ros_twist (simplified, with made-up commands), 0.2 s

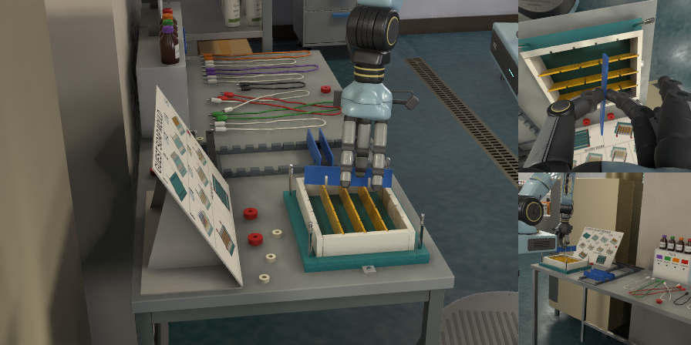R 506 383 1038, 5 15 -99, 1 99 16, 0, tips 0 -12 175, 30 98 175, 0 9 177, -30 107 171. Base. Camera 571 1829 1736, 9 -89 -44, -100 -9 -2

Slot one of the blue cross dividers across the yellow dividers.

twist: {linear: {x: -0.073, y: 0.146, z: -0.076}, angular: {x: 0.03, y: 0.00, z: 0.66}}
gripper: {position: 0.000}
thumb: {thumb_x: 0.000, thumb_y: 0.000, thumb_z: 0.000}
index: {index_x: 0.000, index_y: 0.000, index_z: 0.000}
middle: {middle_x: 0.000, middle_y: 0.000, middle_z: 0.000}
ring: {ring_x: 0.000, ring_y: 0.000, ring_z: 0.000}
cmd_vel: {linear: {x: 0.000, y: 0.000}, angular: {z: 0.00}}
